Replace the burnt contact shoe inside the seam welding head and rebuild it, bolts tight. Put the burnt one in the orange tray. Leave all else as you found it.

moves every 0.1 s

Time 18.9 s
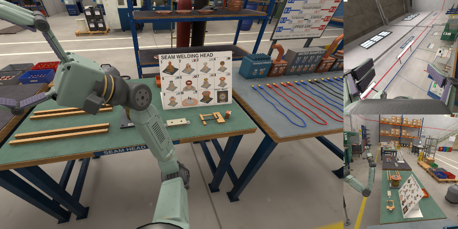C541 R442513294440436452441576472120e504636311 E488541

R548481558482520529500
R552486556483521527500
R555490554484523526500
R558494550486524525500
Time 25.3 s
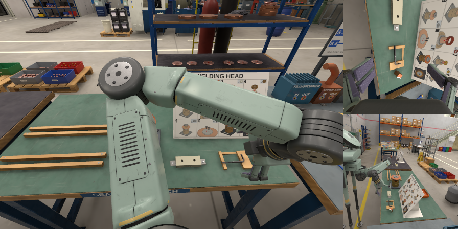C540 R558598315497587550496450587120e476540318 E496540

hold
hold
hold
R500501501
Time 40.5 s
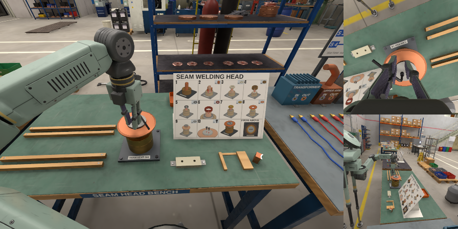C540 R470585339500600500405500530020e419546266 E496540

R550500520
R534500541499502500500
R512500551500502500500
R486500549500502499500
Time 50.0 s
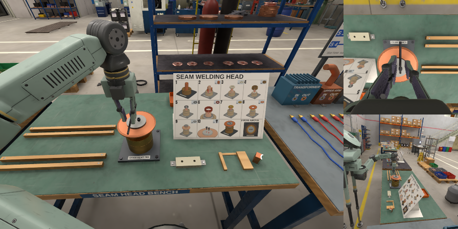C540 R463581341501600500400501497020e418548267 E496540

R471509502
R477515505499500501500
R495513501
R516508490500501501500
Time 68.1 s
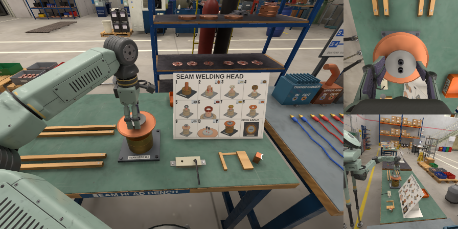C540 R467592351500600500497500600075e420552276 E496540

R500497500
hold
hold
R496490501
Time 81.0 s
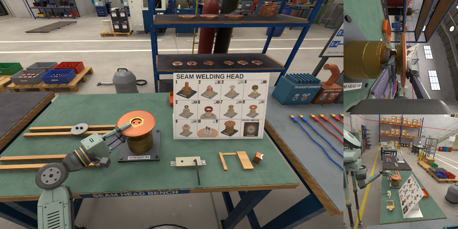C540 R459598342569498572498400499020e442648226 E496540

R500475499507499494500
R500479499509500493500
R500487499507500494500
hold
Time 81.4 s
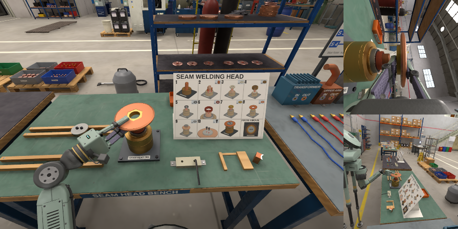C540 R459591342568489572493401492020e443649228 E496540

hold
hold
hold
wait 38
R491496495503499498500
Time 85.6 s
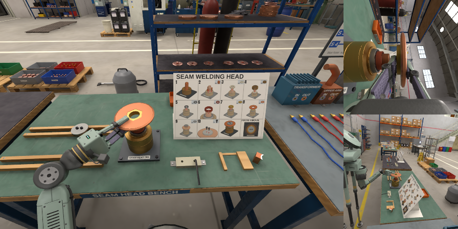C540 R459591342568489573493401492020e443649228 E496540

R481496491503498498500
R468497486502495497500e503501490
R461498483502494498500e503500488
R454497480503493498500e503499488
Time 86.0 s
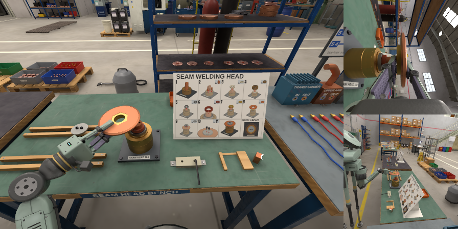C540 R444592336563489577493401492020e443648224 E496540

R452497479503493498500
R449499478502492498500
R449500479502492498500
R450502481502492499500
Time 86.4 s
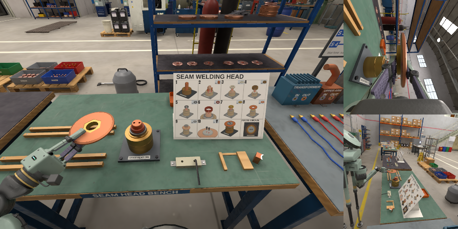C540 R423593328554489583494401491020e442646219 E496540

R450504482501491499500e495493492
R450507484501491500500e494492492
R449509485500491500500e493492495
R451511487500491500500e493492498
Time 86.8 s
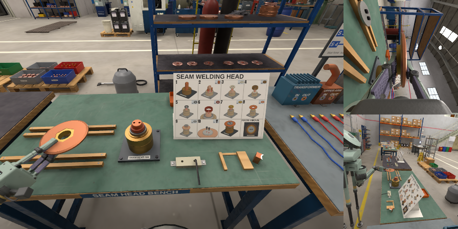C540 R401598321543494590497400494020e439642216 E496540

R450512488500491500500e492491498
R450514489499491500500
R453514490498491501500
R463513493498493501500
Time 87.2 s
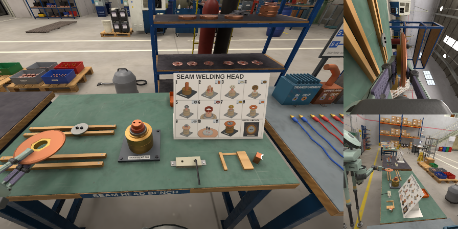C540 R380606317532500595500400500020e434636214 E496540

R474514494497495501500
R486518497494497502500
R495520498492499503500
R500517499494500502500
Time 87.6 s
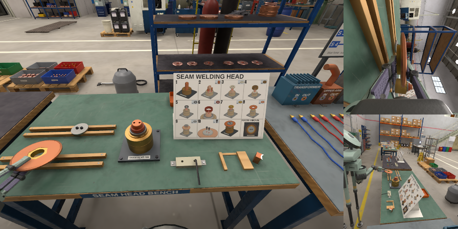C540 R374615316528515595504401514020e432633213 E496540

R501514499497500501500
R501512500500500501500
R501509500502500500500
R500508499
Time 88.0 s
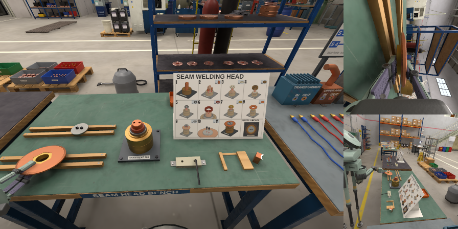C540 R374622316527519594506402518020e432634213 E496540

R501506499
R501504499
R501502500500500500530
hold
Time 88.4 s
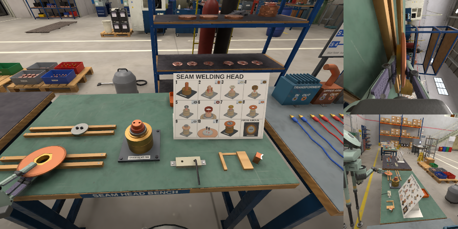C540 R374623316527516595505401515024e434636214 E496540

hold
hold
hold
hold
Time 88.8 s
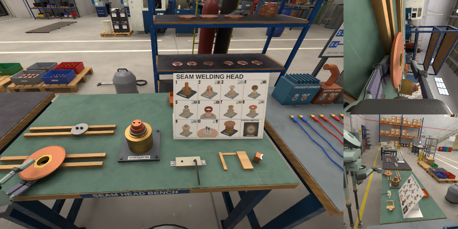C540 R374623316527516595505401516050e433636214 E496540

hold
hold
hold
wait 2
Re501505508
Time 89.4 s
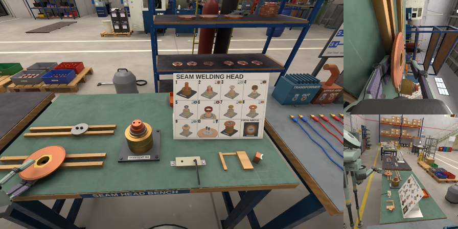C540 R374623316527517595505401516050e433636214 E496540

R500500499e503509513
R498500492e503507507
R495500483
R492498474
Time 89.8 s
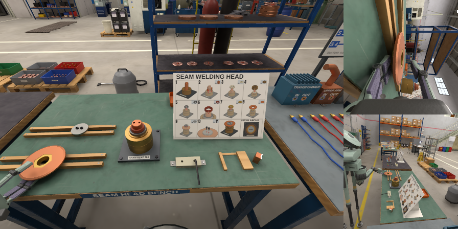C540 R373623313527517595505401516050e435638216 E496540

R491496469
R501487475496500500500
R516476486492499501500
R531467499487498502500e503498490
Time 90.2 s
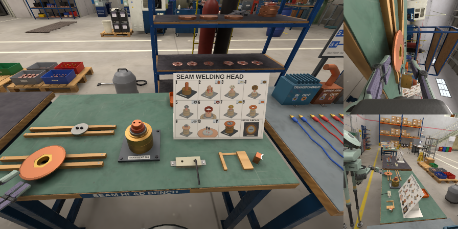C540 R374618303526522594505402521050e436636210 E496540

R540464511484498502500e499497498
R545464519482497502500e491487497
R547467521480497502540
R549472523478496502540
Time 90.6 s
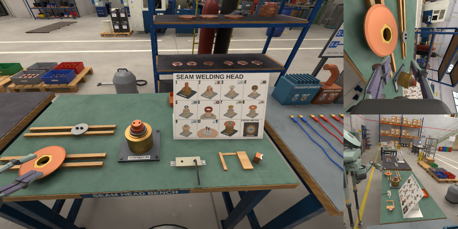C540 R393603309521547586507412547051e432631208 E496540

R550476527476496502540
R550480530475496502540
R550482531474495503540
R552482532473495503540
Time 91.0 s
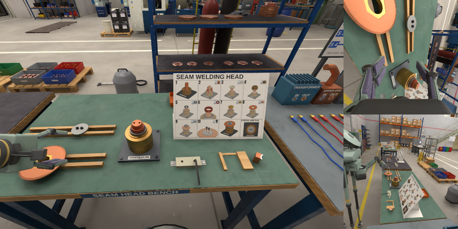C540 R414594321512576563506436576082e417606214 E496540

R552483531473495503538
R551487531475495502500
R553490532477496502500
R552497530480497502500e504435560
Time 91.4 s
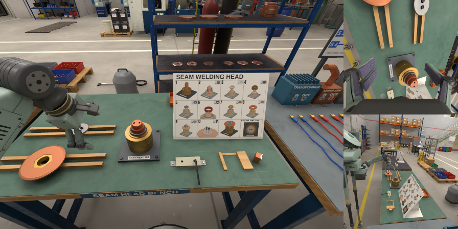C540 R437588334505595531502469595116e409574240 E496540

R553503530482497502500e514430554
R552509530484497502500e520445557
R550513530486497501500
R542522525489498501500
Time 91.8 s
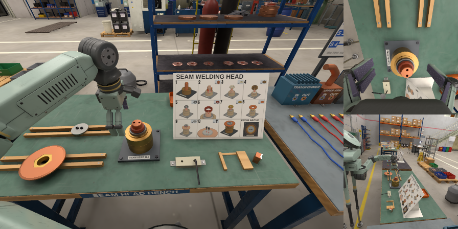C540 R459591347500600506498494600120e417551266 E496540

R526531515494499501500
R513539507498500500500
R504544503500500499500
R500539500
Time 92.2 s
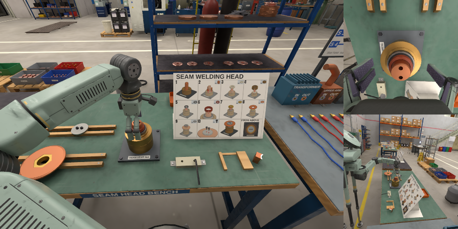C540 R467607351499600499497501600120e419556275 E496540

R500527499
R500514500
R500506500500500500460
R500501500500500500460
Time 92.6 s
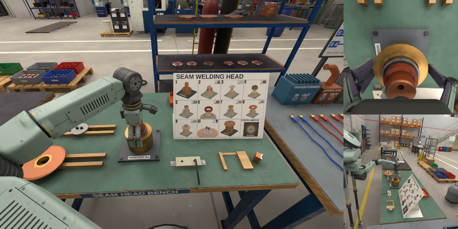C540 R467614351500600500497500600119e418560275 E496540

R500500500500500500460
R500499500500500500460
R500500499500500500490
R500500499500500500490
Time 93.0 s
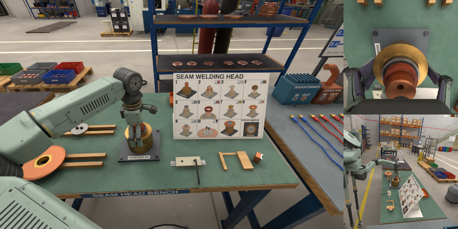C540 R467614351500600500497500600109e418560275 E496540

R500500499500500500490
hold
hold
hold
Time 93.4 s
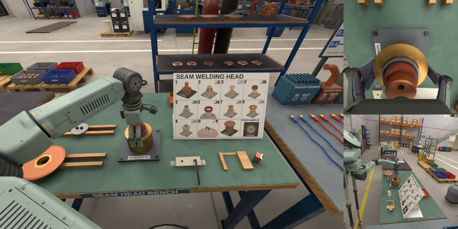C540 R467614351500600500497500600109e418560275 E496540

hold
R500487500
R500474500
R500459500
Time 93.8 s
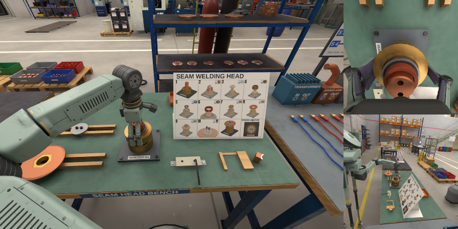C540 R467611350500600500497500600109e418558274 E496540

R500448500
R500448500
R499453501
R491465504
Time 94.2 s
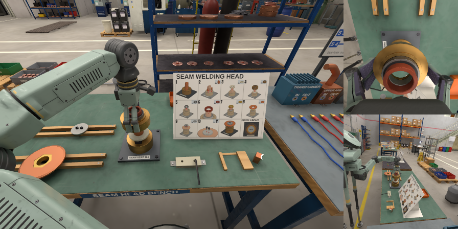C540 R466592351500600500497500600109e421549275 E496540

R481475508
R468489513
R458499517
R453504519
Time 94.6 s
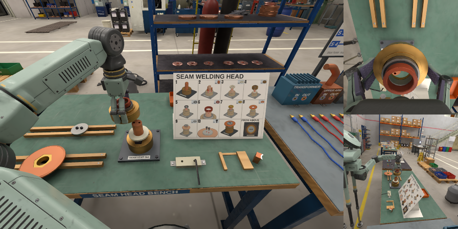C540 R454588356500600500497500600109e421549275 E496540

R453504519
R454503519
R453504519
R455505519
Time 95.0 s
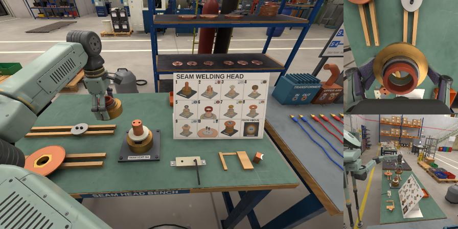C540 R434591365500600499497501600109e421553278 E496540

R457508518
R464513515
R472519511
R483526507
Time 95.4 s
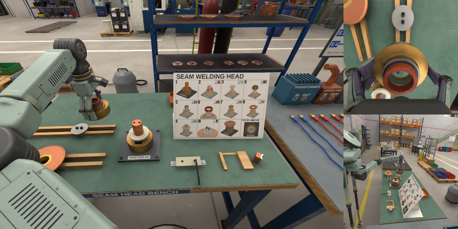C540 R419599371501600500497500600109e422557283 E496540

R490532504
R496537502
R499537500
R501530499
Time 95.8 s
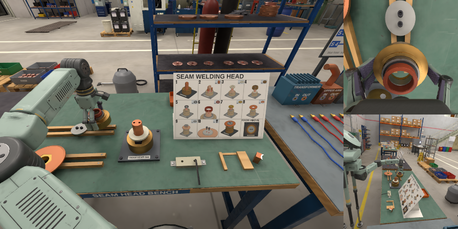C540 R416616373500600500497500600109e420566283 E496540

R501520499
R501512499
R500513499500500500511
R500506500
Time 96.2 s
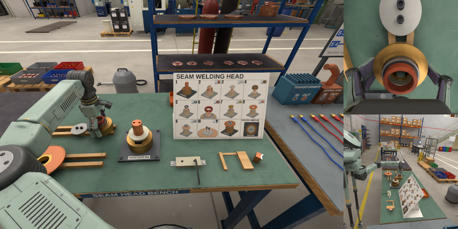C540 R416625373500600500497500600109e419570282 E496540

hold
hold
hold
hold
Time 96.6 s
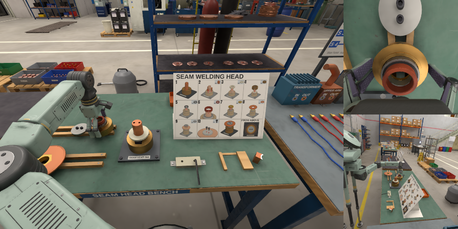C540 R416625373500600500497500600120e419570283 E496540

R500476500
R502453499
R508444496
R518452493500500500478
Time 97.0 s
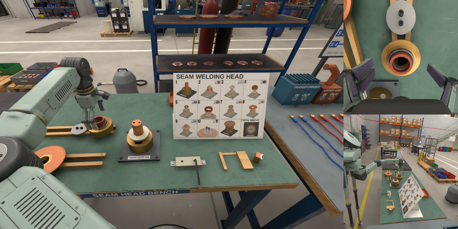C540 R417610372500600500497500600120e420563283 E496540

R532466487
R546477481
R553482478
R554483477
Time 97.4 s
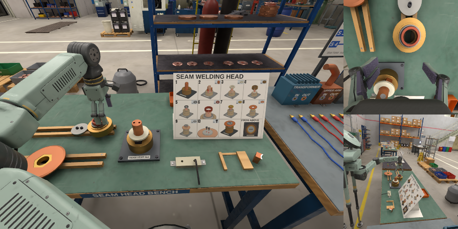C540 R435598365499600501497499600099e420556277 E496540

R554484477
R555487477
R552501478
R548516479
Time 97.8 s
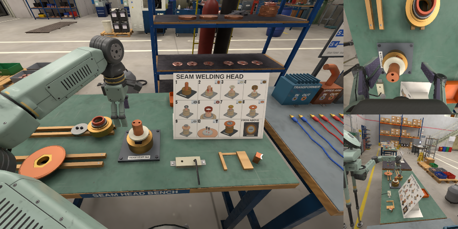C540 R457593355499600501497499600098e420551275 E496540

R533531485
R518539492
R507536497
R502525499499500499460
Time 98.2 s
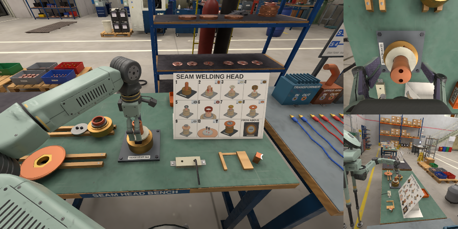C540 R467607351499600500497500600098e418557275 E496540

R500513500500500499460
R500505500500500499460
R500500500500500500460
R500500500500500500460
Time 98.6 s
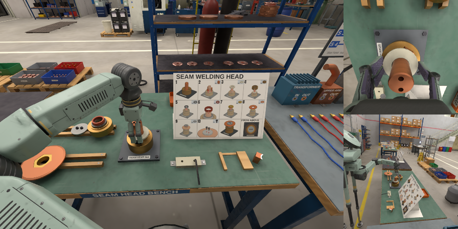C540 R467611351500600500497500600083e418559275 E496540

R500500500500500500490
R500500500500500500490
R500500500500500500490
hold
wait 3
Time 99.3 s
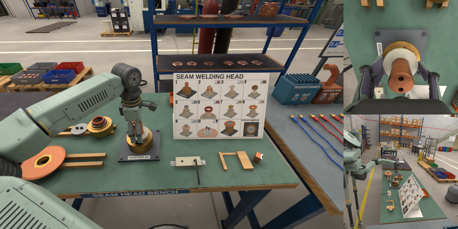C540 R467611351500600500497500600082e418559275 E496540

R500483500
R500464500
R500452500
R498452499
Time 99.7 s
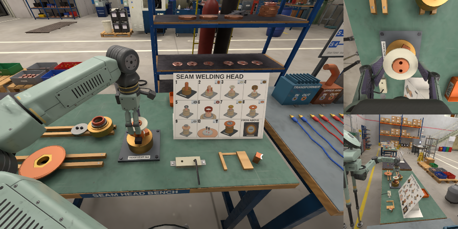C540 R466595351500600500497500600082e420553275 E496540

R488465494
R475481489
R461498483
R451509479
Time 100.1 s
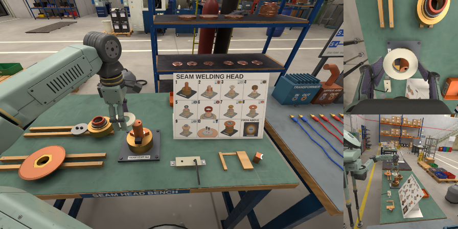C540 R454589345500600500497500600082e418550268 E496540

R448513477
R448514477e492499459
R450514478e495497462
R450516478e495505466
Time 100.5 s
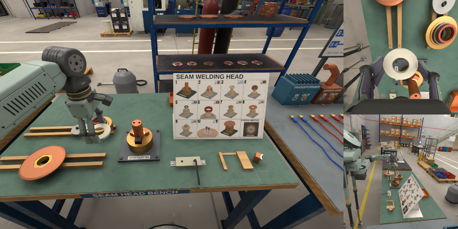C540 R432595336500600500497500600082e413552251 E496540

R457523481
R467530485
R481540492
R490548496
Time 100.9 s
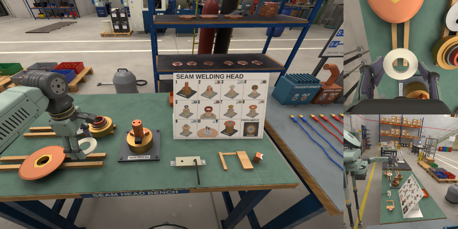C540 R420610331500600500497500600082e411560242 E496540

R497546499
R499538499
R500526500
R501517500500500500518
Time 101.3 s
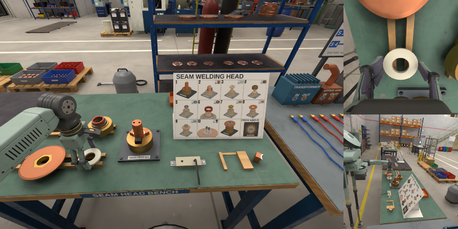C540 R420624330500600500497500600082e409568241 E496540

R501509500
hold
hold
hold
